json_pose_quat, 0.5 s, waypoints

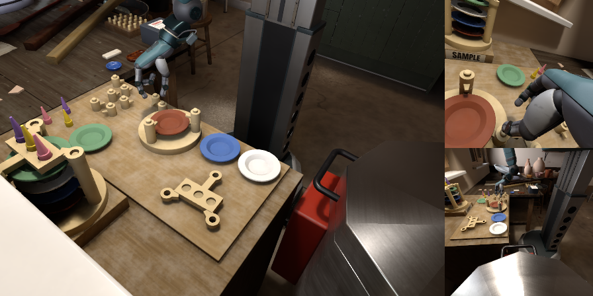R 458 -96 827, 18 22 -96, 78 -62 1, 19, tips 15 23 125, 15 71 126, 6 43 74. Camera 912 448 1294, -60 -40 -70, -60 80 5
{"arm": {"position": [0.458, -0.096, 0.827], "rotation": [0.061, -0.891, -0.431, -0.133], "gripper": 0.019, "thumb": [0.015, 0.023, 0.125], "index": [0.015, 0.071, 0.126], "middle": [0.006, 0.043, 0.074]}}

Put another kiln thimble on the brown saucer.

{"arm": {"position": [0.469, -0.195, 0.815], "rotation": [0.056, -0.935, -0.190, -0.295], "gripper": 0.020, "index": [0.015, 0.070, 0.126]}}
